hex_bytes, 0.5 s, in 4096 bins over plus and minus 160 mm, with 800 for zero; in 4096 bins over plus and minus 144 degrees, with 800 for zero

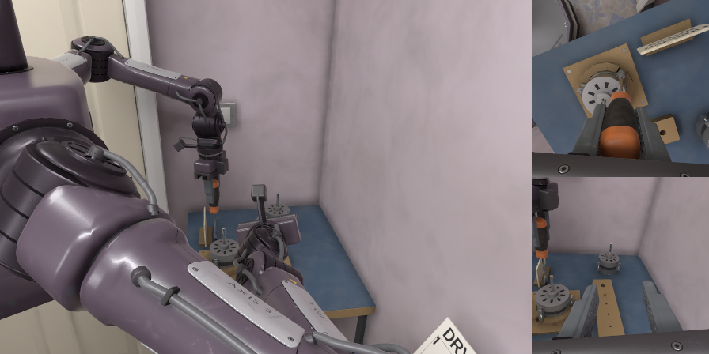R 22 412 677, 12 27 96, 97 -26 -5, 44. L -141 493 929, 1 100 -1, 30 1 95, 29. Base. Camera 707, 1 42 91, 100 -1 0

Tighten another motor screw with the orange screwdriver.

7FE8037FE80080080098C7FD80E803809807B85FE9800800800
